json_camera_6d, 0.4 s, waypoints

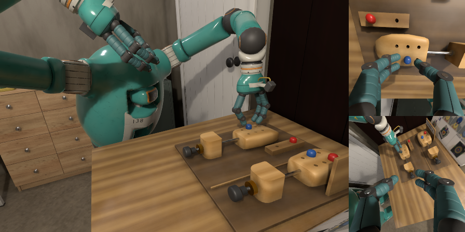R -55 -126 414, 70 52 48, 8 61 -79, 36, tips 0 -27 146, 12 26 147, -12 26 146. L 241 12 615, 11 94 32, -95 20 -26, 29, tips 0 24 145, 12 -22 146, -12 -23 147. Base. Camera 1160, -8 -93 -37
{"right": {"position": [-0.055, -0.126, 0.414], "rotation": [0.705, -0.595, -0.385, 0.083, 0.609, -0.789], "gripper": 0.036, "thumb": [0.000, -0.027, 0.146], "index": [0.012, 0.026, 0.147], "middle": [-0.012, 0.026, 0.146]}, "left": {"position": [0.241, 0.012, 0.615], "rotation": [0.308, 0.277, -0.910, -0.945, 0.196, -0.260], "gripper": 0.029, "thumb": [0.000, 0.024, 0.145], "index": [0.012, -0.022, 0.146], "middle": [-0.012, -0.023, 0.147]}, "base": [0.000, 0.000, 0.000]}

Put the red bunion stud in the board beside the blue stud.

{"right": {"position": [-0.055, -0.126, 0.414], "rotation": [0.706, -0.595, -0.385, 0.083, 0.609, -0.789], "gripper": 0.035, "thumb": [0.000, -0.027, 0.146], "index": [0.012, 0.025, 0.147], "middle": [-0.012, 0.025, 0.146]}, "left": {"position": [0.335, 0.021, 0.567], "rotation": [0.312, 0.319, -0.895, -0.946, 0.190, -0.262], "gripper": 0.028, "thumb": [0.000, 0.023, 0.145], "index": [0.012, -0.021, 0.146], "middle": [-0.012, -0.022, 0.147]}, "base": [0.000, 0.000, 0.000]}
